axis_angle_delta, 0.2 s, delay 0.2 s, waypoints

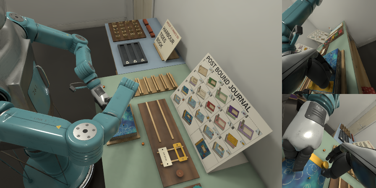R 499 -59 65, 1 -4 -100, 9 100 -3, 31, tips 15 23 125, 21 69 125, 4 70 125. L 407 -97 54, 12 -21 -97, -48 84 -25, 0, tips 21 -44 80, 19 -39 120, 6 -44 75. Base. Camera 425 -648 781, 17 65 -74, 97 -25 1

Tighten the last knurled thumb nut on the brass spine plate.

right position: 0.0 0.1 -0.4; rotation: -0.14 -0.03 0.99 43.5; gripper: 3.2; thumb: -0.1 0.0 0.0; index: 0.0 0.0 -0.1; middle: 0.0 0.0 0.0
left position: 0.0 0.1 -0.5; rotation: 0.91 0.35 0.21 0.4; thumb: 0.0 0.0 0.0; index: -0.1 -0.5 0.2; middle: 0.0 0.0 0.0
base: 0.0 0.0 -0.1
